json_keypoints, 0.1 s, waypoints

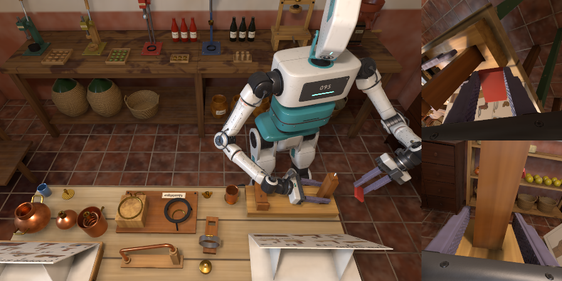R 425 -39 102, 24 94 -25, 97 -25 0, 70. L 464 94 153, -3 -61 -79, 54 66 -53, 39. Base. Camera 882 -649 1113, -65 15 -75, 23 97 -1
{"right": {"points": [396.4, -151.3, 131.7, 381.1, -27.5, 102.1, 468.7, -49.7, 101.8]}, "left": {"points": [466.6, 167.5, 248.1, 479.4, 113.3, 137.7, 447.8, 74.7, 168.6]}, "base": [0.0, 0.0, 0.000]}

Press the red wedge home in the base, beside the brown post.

{"right": {"points": [396.2, -151.0, 132.4, 381.1, -27.3, 102.2, 468.6, -49.8, 101.6]}, "left": {"points": [466.7, 167.1, 248.4, 476.9, 110.4, 140.3, 450.4, 78.0, 165.9]}, "base": [-0.2, 0.0, 0.000]}
